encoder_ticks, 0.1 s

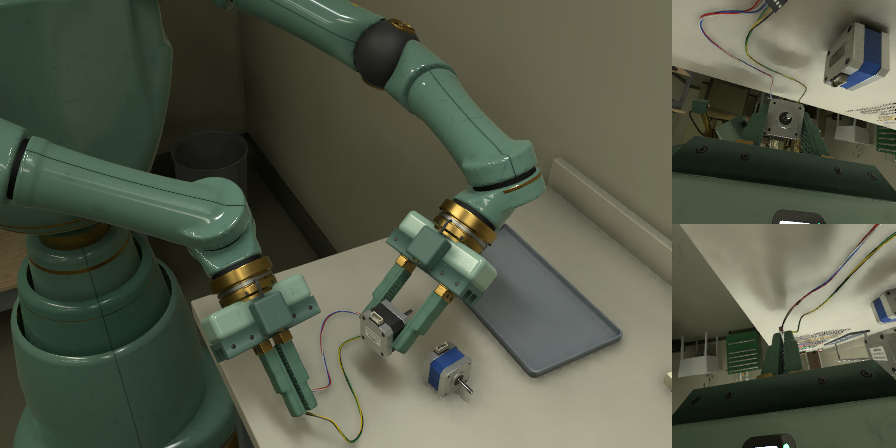R joints 94 -19 -117 50 -148 61 -109, 643 148 51, 75 12 -66, -17 99 -1, 4. L joints 69 44 -55 60 140 -86 -51, 617 265 82, 18 -76 -62, 98 22 1, 42. Torso joints 301. Camera 1064 -27 661, -69 35 -63, 45 89 1
3112,1832,719,2617,362,2740,805,4,2831,2552,1417,2728,3643,1065,1464,42,301

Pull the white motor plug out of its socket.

3076,1817,714,2568,365,2716,794,0,2791,2642,1430,2820,3628,1157,1494,31,301
